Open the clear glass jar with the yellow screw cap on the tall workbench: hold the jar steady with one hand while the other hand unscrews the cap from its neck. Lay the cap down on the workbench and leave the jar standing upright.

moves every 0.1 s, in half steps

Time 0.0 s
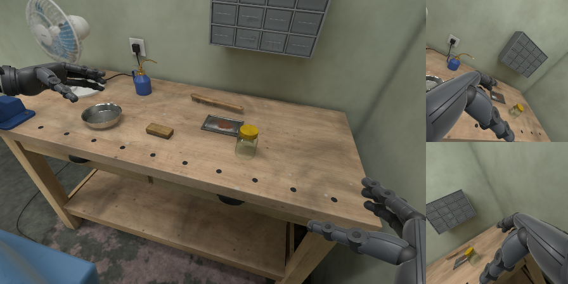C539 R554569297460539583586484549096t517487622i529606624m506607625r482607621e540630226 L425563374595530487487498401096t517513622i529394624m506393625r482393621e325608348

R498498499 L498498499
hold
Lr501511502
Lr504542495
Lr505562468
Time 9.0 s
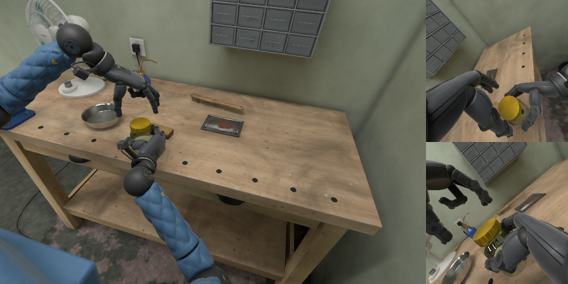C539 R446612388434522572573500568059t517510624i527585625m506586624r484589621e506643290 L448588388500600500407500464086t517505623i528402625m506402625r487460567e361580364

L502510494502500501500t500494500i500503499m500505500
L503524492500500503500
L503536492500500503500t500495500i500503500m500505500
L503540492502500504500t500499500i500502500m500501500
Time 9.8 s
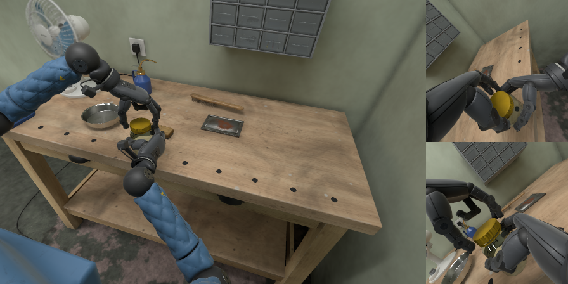C539 R446612388434523572573500568059t517510624i527585625m506586624r484589621e506643290 L448598387498600501407498464067t517493624i528410625m506410624r487459567e360585364

Lt500502500i500501500m500501500r500501500
Lt500503500i500502500m500504501r500500501
Li499506500m500507501r500500501
Li499510500m500512500
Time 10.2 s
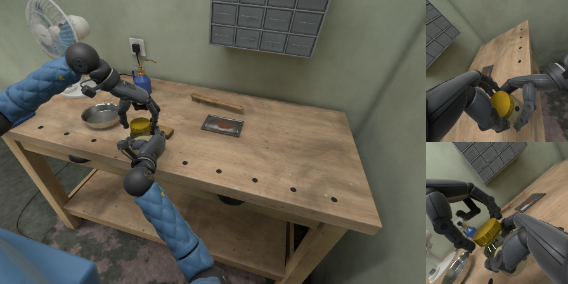C539 R446612388434522572573500568059t517510624i527585625m506586624r484588621e506643290 L448598387498600501407498464060t517494624i527416625m506418625r487460567e360585364

Lt500501500i499510500m500512500
Lt500499500i500499500m500501500
Lt500489499i500501499m500503498r500500499
Lt501475498i499508499m500509497r500500497
Lt502465494i499516498m500517495
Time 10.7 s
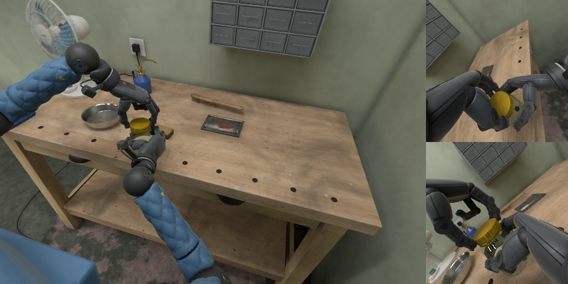C539 R446612388434523572573500568059t517510623i527584625m506586624r484588621e506643290 L448598387498600501407498464053t516490624i527420625m506421625r487460565e360585364

Li499516497r500500497
Lt503465492i498520496m500522493r500500497
Lt504465492r500500497
Lm500521494r500500497
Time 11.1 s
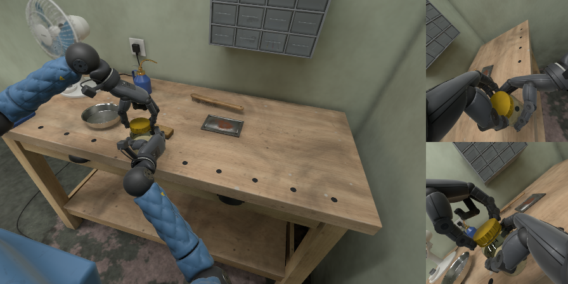C539 R446612388434523572573500568059t517510623i527584625m506586624r484588621e506643290 L448598387498600501407498464052t516490624i527421625m506422625r487460561e360585364

Rt505535493r500493500
L500496497500488500500t504464492r500499497
L500496497500468500500
L500496497503442500500e507498501
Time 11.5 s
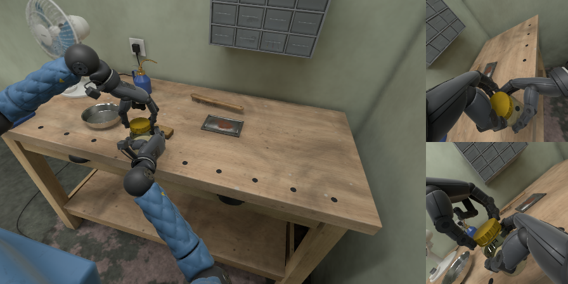C539 R446612388433523571573500569059t517510624i527584625m506586624r484588621e506643290 L448598387497600500414498449052t511490623i526422624m506421625r487459558e360584364

L500496497503414500500t509463493i499518497r500499499
L500496497503398500500
L500496497504394498500t512463493r500499499e553462500
L501496496504394498500e555432497
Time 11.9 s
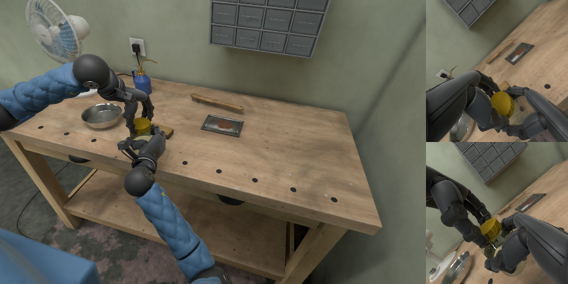C539 R447612388434523571573499568059t517510624i527584625m506586624r484588621e506643290 L448598387498600500472500404052t518491624i526421625m506422625r486458557e368580364

L501496496503394500500e563406491
L501496496503394500500t503463492e573404481
L501496496503396500500e579410470
L501496496503396500500t501481498i499509499m500510498e583414458
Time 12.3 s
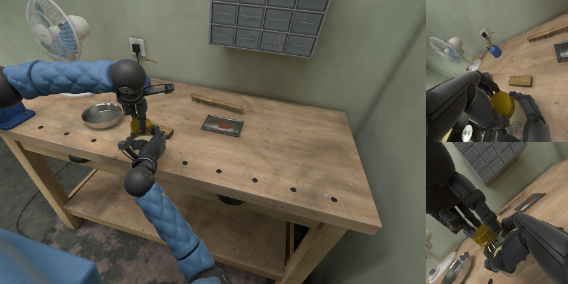C539 R447612388434522572573500568059t518510624i527584625m506586624r484588621e506643290 L448598387497600500550502413052t517491624i526421625m506423625r486458557e382559361

Re498498503 L500496497503396500500t501500500i500499500m500501500e592424447
L500494497504402498500i500501500m500501500e591444444
L501494496504412498500i500501500m500501500e584466444
Rt502535493i499483499r500494500 L500498497501420498500t500487500i500504500m500505499r500502509e584486444
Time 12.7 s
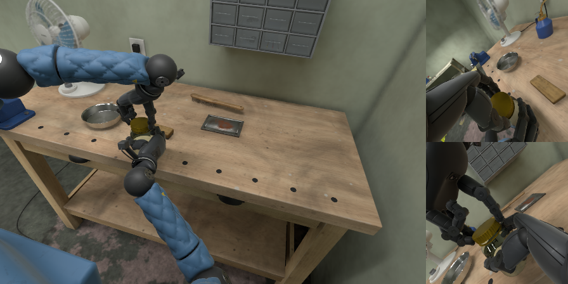C539 R447612388434522571573500568059t518510624i527585625m506586624r484588621e506643290 L448598387496600501595504468056t517493624i527420625m506421625r487458557e400546349

L501496498501436498500t501473497i499511499m500511497r500502507e572502450
L502494497502454497500t503462492i499517497m500517495r500500503e558510461
L501496496502466497500t503470495i499514498m500515496r500499498e547514468
L500496497501480498500t502491500i500505500m500505499r500500498
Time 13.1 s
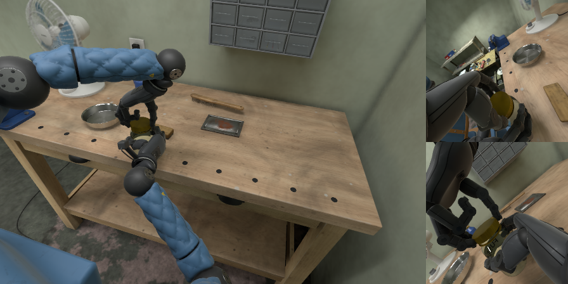C539 R447612388434522571573500568059t518510624i527585625m506586624r484588621e506643290 L448598387497600501600503501053t515490624i527420625m506421625r487459562e413546340

Lt501502500i500499500m500499500r500501500
Lt501503500i500499500m500499500
Lt501503500i500498500m500499500
Lt501503500i500498500m500498500
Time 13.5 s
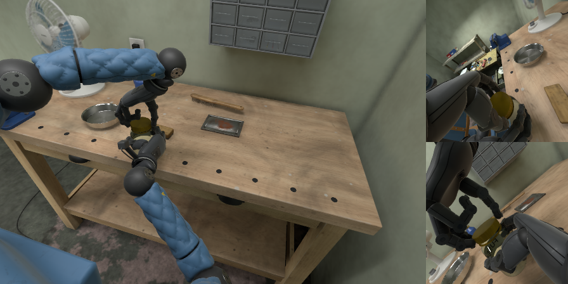C539 R447612388434522572573500568059t518510624i527585625m506586624r484588621e506643290 L449598387497600501600503502059t515494624i527418625m506418625r487460562e414547339

Lt500504500i500496500m500497500
L498498496t500501500i500497500m500497500
Rt501535493i499483499r500494500 L498498496500504500500t500501500i500496500m500496500
L495498496500522500500t501504500i501493500m500491500r500500503
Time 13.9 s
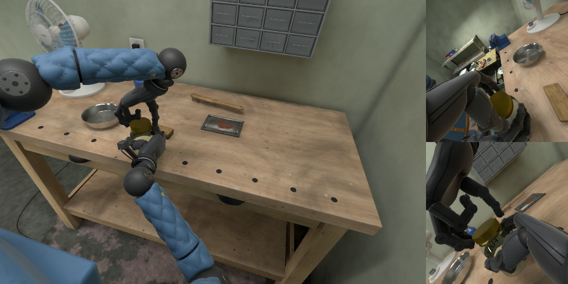C539 R447612388434522572573500568059t517510624i527585625m506586624r484588621e506643290 L449598387497600501600503499066t516496624i527413625m506414625r487460562e414547339

L495498496498542499500r500500504e468460505
L495498496497564500500t501502500e443462521
L496498499497582500500r500500502e425472538
L497498500497594500500e409488548
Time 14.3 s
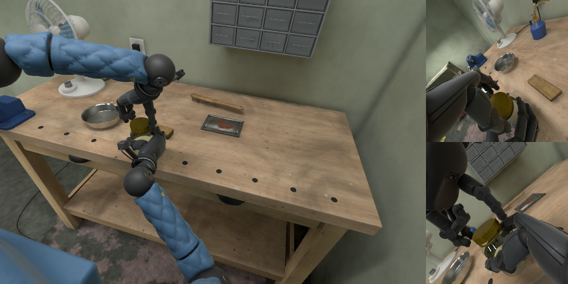C539 R447612388434522572573500568059t516510623i527585625m506586624r484588621e506643290 L448598387497600501585503447075t517499624i528408625m506407625r487460566e402538343

L498498499497600500500e405500550
L500496497497602500500e405500540
L498496496499602502500
L497498498499602502500
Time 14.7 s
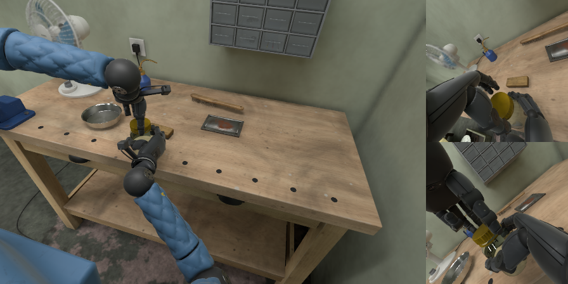C539 R447612388434522572573500568059t516510623i527585625m506586624r484588621e506643290 L449598387497600501521502402075t517499624i528408625m506407625r487460566e380536352

L498498499497602500500
L498500499496602502500
L497500498496600502500i500499500
L498500499497594500500t500496500i500503500m500504500
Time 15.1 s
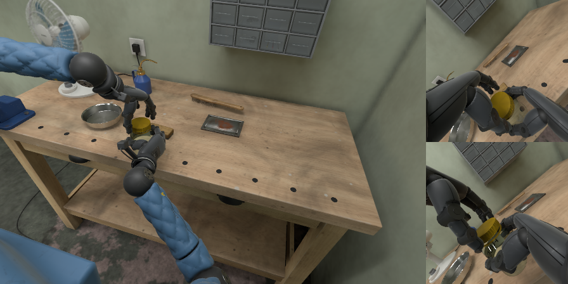C539 R446612388434523572573500568059t516510623i527585625m506586624r484588621e506643290 L448598387497600501446500416075t517499624i528408625m506407625r487460566e360541356

L498500499497584500500
L498500499496578502500m500504500
L498498499496566502500t500497500i500500499
L501498498497552500500t501488500i500504500m500505499r500500498
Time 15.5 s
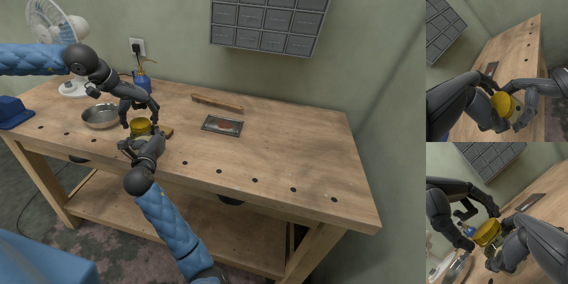C539 R446612388434523572573500568059t516510623i527585625m506586624r484588621e506643290 L448598387497600501410498456066t517494624i527411625m506412625r487460566e352550359

Rt504535493i500483499r500494500 L500498497500530500500t500499500i500499500m500501500r500500501
Lt500503500i500501500m500499500r500500501
Lt499505500
Lt500498500i500502500m500503500
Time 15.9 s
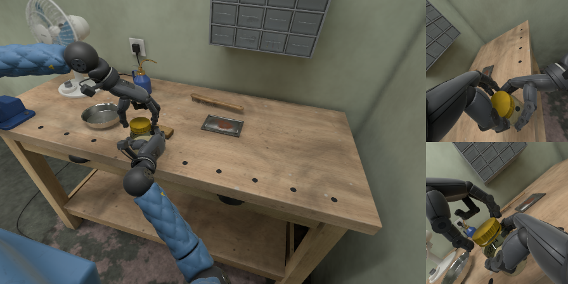C539 R446612388434522572573500568059t517510624i527585625m506586624r484588621e506643290 L448598387498600501407498464065t517494624i527413625m506412625r487460567e351553360

Lt500494500i500505500m500505500
Lt500491500m500505500
Lt500496500i500505500m500505500
Lt500502500i500501500m500505500
Lt501489499i500506500m500505499r500500499
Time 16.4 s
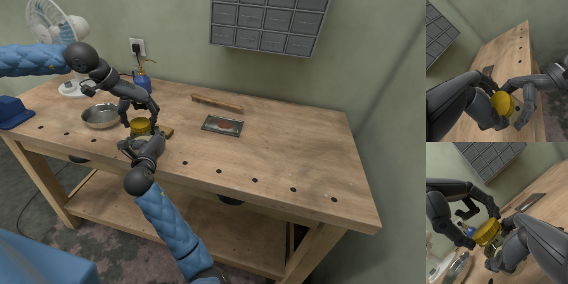C539 R446612388434522572573500568059t517510624i527585625m506586624r484588621e506643290 L448598387498600501407498464056t517491624i527417625m506419625r487460567e351553360

Lt502474496i499512499m500510497r500500497
Lt503463492i499517498m500515496
L501498498500496500500r500500497
L501496498500478500500t503464491i498520497m500518496r500500497
Rt503534493i500483499m499490499r500494500 L500496497501458498500t504465492i499519497m500517496r500500497
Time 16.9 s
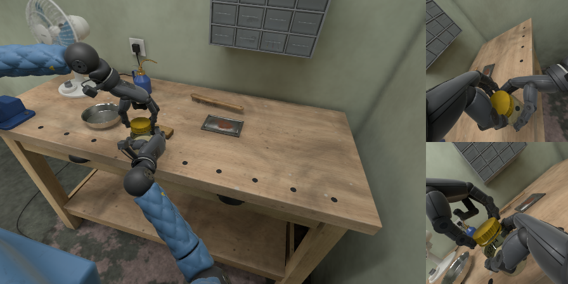C539 R447612388434522572573500568059t517510624i527585625m506586624r484588621e506643290 L448598387497600501410498457052t516487624i527418625m506420624r487460563e352552360

Ri500483499m499490499r500494500 L500496497503440500500t504469494i499516498m500515497r500500497
Ri500483499m499490499r500494500 L500496497503426500500t504477497i499512499m500511498r500500497
Ri500483499m499490499r500494500 L501496498504414498500t503481497i499510499m500509498e543472493
Ri500483499m499490499r500494500 L501496498504404498500t503487499i499507500m500506499r500499497
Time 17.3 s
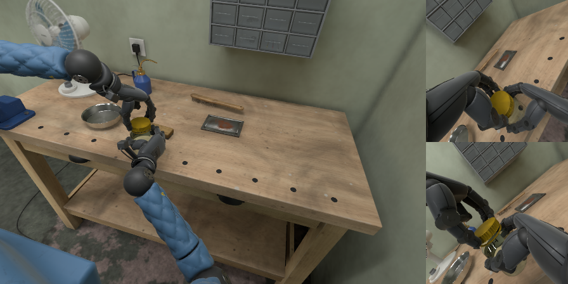C539 R446612388434523571573500568059t517510624i527585625m506586625r484588621e506643290 L448598387497600501445499417053t516488624i527418625m506420625r487460559e357544358

Ri500483499r500494500 L501496498504398498500t503484498i499508499m500507498
Ri500483498r500494500 L501494498504396498500t503477497i499511499m500510498r500499499
Ri500483498r500494500 L502494497504394498500t503469494i499515498m500513497r500498499
Ri500483498m499490498r500494500 L501494498503394500500t504467493i499515498m500514497e605494475
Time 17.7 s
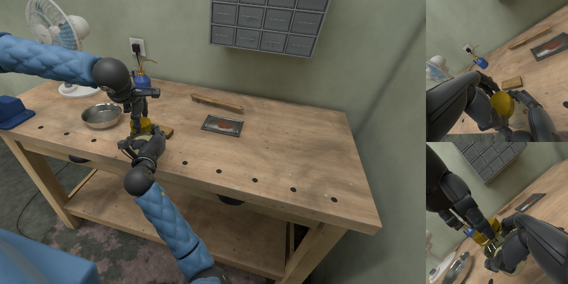C539 R447611388434522571573500568059t518510624i527585624m506586625r484588621e506643290 L448598387498600501520501402053t516489624i527419625m506420624r487458557e376540354

Rt502534493i500482499r500494500 L500492497503396500500t504468494
Ri500482499r500494500 L500490497504396498500t505470494i499514498m500513497e593540488
Ri500482499m499490499r500494500 L500492497504400498500t504475496i499512499m500511498
Ri500482499m499490499r500494500 L497496498500414500500t504479497i499510499m500509498e579526473
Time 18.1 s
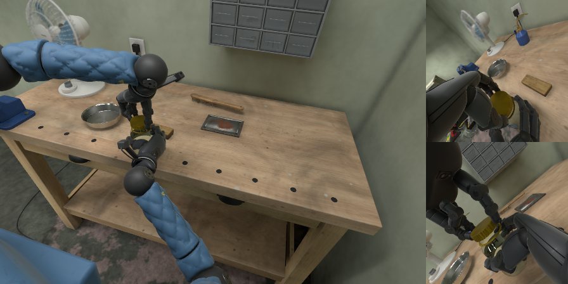C539 R447612388434523571573500568059t518510624i527585625m506586624r484588621e506643290 L449597387498600502584503445052t516488624i527419625m506420625r486457556e396545351

Ri500482499m499490499r500494500 L498498496500424500500e576504455
Ri500482499r500494500 L498494496501438498500e570498453
Ri500482499r500494500 L500492497501456498500t503477497i499511499m500510498e555506459
Ri500482499r500494500 L498494499501468498500t503475496i499513499m500511498e547514468
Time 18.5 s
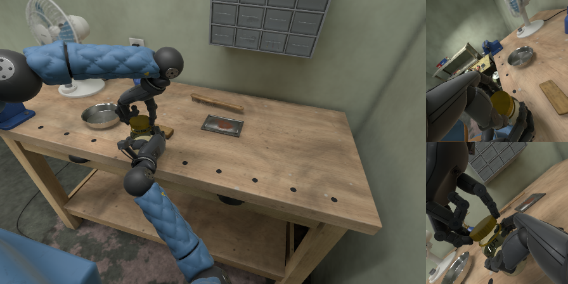C539 R447612388434523572573500568059t517510624i527585625m506586624r484588621e506643290 L449596387497600500599503490053t517488624i527418625m506420625r486457556e410544341

Rt502534493i500482499r500494500 L498496499503476500500t503474495i499513498e544518473
Ri500482499r500494500 L498496496503486500500t503473495i499514498m500512497
Ri500482498r500494500 L498496496
Ri500482498r500494500
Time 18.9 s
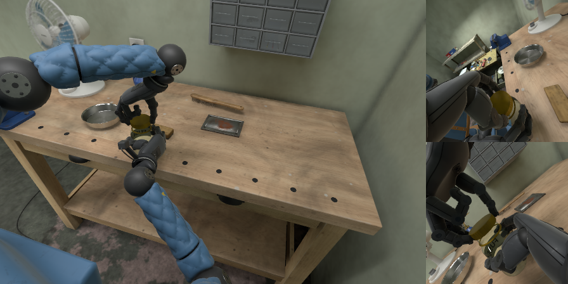C539 R447612388434522572573500568059t517510624i527585625m506586625r484588621e506643290 L449596387498600501600502502052t517488623i527418625m506420625r486457556e415546337

Ri500482499r500494500
Ri500482499r500494500 L497496498500502500500t503475496i499513498
Ri500482499r500494500 L495486496498510499500
Ri500482499r500494500 L495474496498518499500
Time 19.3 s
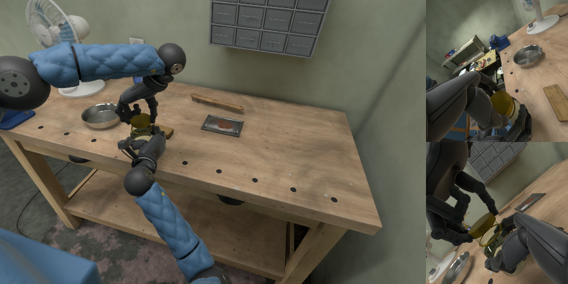C539 R447612388434523571573500568059t517510623i527585625m506586625r484588621e506643290 L449595387498600501600502499052t517488624i527418624m506420624r486457556e415544337

Rt502534493i500483499r500494500 L494466498498526499500t502476496m500511498e481476505
R502496497i500483499r500494500 L494466501498532499500e471474508
R517496501500502500500i500483499r500493500 L492474504498530499500e472476506
R540496503500506500500i500483498r500493500 L492484507498528499500e473486512
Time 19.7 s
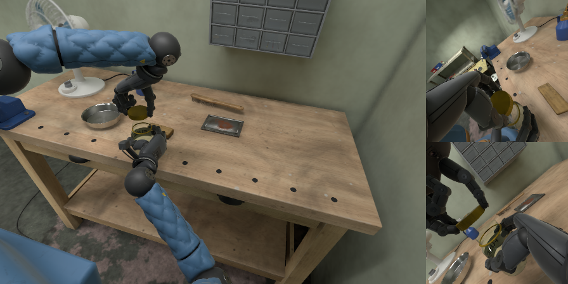C539 R448612388434522572574500567059t517510623i527585625m506586625r484589621e507643290 L448588388499600500597501478052t517488624i527418624m506420625r486457556e409537338

R573494504498512499500i500483498r500493500 L491494508501522498500t501477497i499512499m500510498e475492516
R599494506498518499500i500483499r500493500 L490504510501518498500e477498517
R612492509501520498500i500483499r500493500 L490510513500514500500e480510520
R615494508501520498500i500483499r500493500 L489520514498510499500t502476496m500511498e482518524
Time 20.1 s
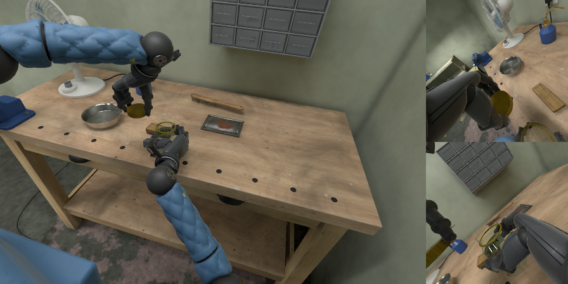C539 R469611390443523579581500558059t517510623i527585625m506586625r484589621e516642285 L447589391500600501593501463053t517488624i527418624m506420625r486457556e403536341

R618494508498520499500i500483499m499489498r500493500 L488530516498508499500t503474496i499513499e485524526
R616496507498522499500t503534493i500483499m499489498r500493500 L488542516t503473495m500512497e487536530
R615496508500522497500i500483499r500493500 L487564517i499514498e485554539
R617498510500520497500i500483499m499490499r500493500 L485584519e483572545
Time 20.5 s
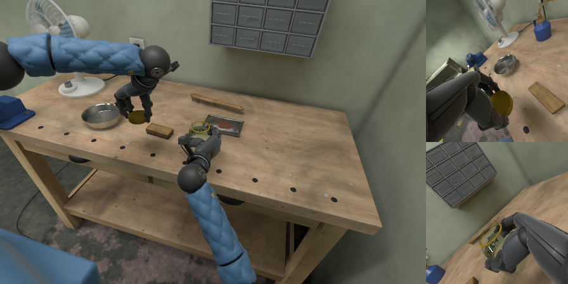C539 R496611393457524587590499544058t517510623i527585625m506586624r484589621e526638280 L445599395500600500592500460052t517488624i527418625m506420625r486457556e399543348

R617500510500520500500i500483499m499490499r500493500e520486490 L487596517t502473495e484582543
R612504509500522500500i500483499m499490499r500493500e528484486 L490596510e490588535
R603508507500520497500i500483499m499489498r500493500e529482489 L494590505e494588528
R593510507500518497500t503531494i500484499m499490498r499494500e519488492 L496578502e495582519
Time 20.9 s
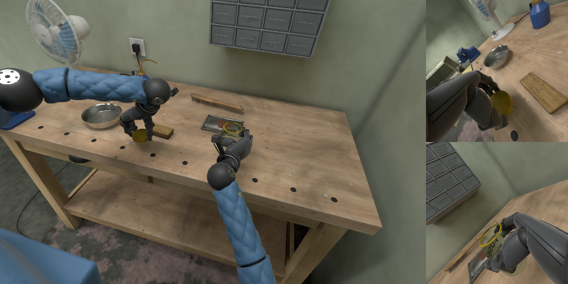C539 R522612395471525592595499530059t517510623i527585625m506586624r484589621e534635276 L443621398500600500592500460052t517488624i527418624m506420624r486457556e395561356

R568522504500512500500t502527496i500487500m499492499r499495500e507498491 L496554499t502474496i499513499e500558510
R544528502500508500500t502524497i501489500m499493499r499495500e502502491 L495530496e502534504
R521526499t502522497i501490500m499493499r499495500 L497512498e502522501
R504518498t502521498i501490500m499494500r499495500 L497506498e503518500
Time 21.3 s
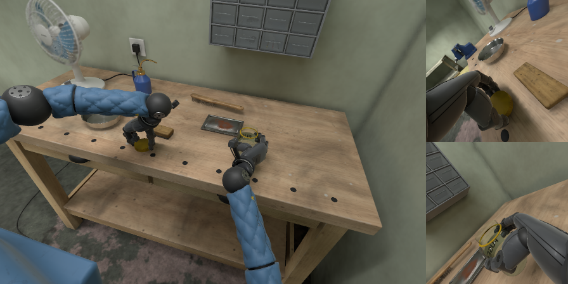C539 R534618396477525594597499524059t517510623i527585625m506586624r484589621e535635274 L443630398500600500592500460052t517488624i527418625m506420624r486457556e395570358

Rt502524497i501489500m499493499r499495500 Lt503475496m500511498
R496500499t502528496i500486500m499492499r499495500
Rt502532494i500484499m499490499r499494500
Rt503534494i500483499m499490499r499494500 L498498499
R498496499500500500500t503534493i500483498m499490498r499494500 Lt502474495m500512497
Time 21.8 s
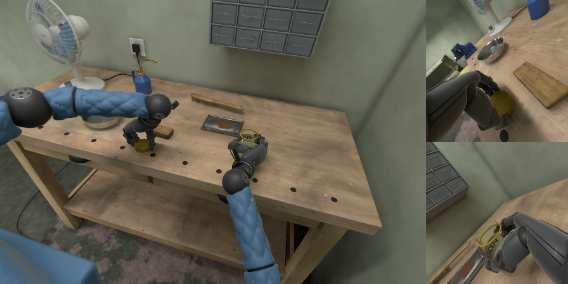C539 R534619396477525594597498524059t517510624i527585625m506586624r484588621e534635273 L443630398500600500592500460052t517488624i527418625m506420625r486457556e395571358

Ri500483499m499490499r499494500
Ri500484499m499490499r499494500
Ri500484499m499490499r499494500
Ri500483499m499490499r499494500
Ri500483499m499490499r499494500
Ri500483499m499490499r499494500
Ri500483499m499490498r499494500
Rt502531494i500485499m499491498r499494500 Lt502477497i499512499m500511498
Rt501514499i500493500m500496500r500497500 Lt501490499i500506499m500505499
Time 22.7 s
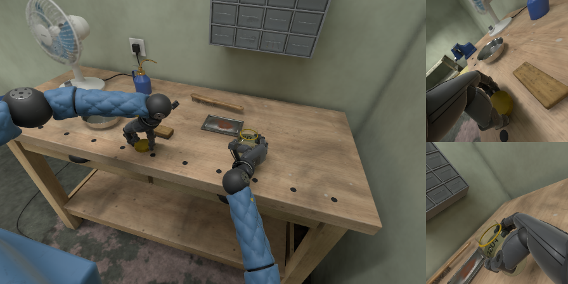C539 R534619396477525594597498524059t517510624i527585625m506586624r484588621e534635273 L443630398500600500592500460053t517488624i527418625m506420625r486457556e395571358

Rt500499500i500500501m500500501r500501500 Lt500501500i500499500m500499500
Ri500501500m500501500
Rt500499500i500501500m500502500r500502500 Lt500501500i500498500m500498500
Rt500499500i500502500m500503500r500503500 Lt500501500i500498500m500498500
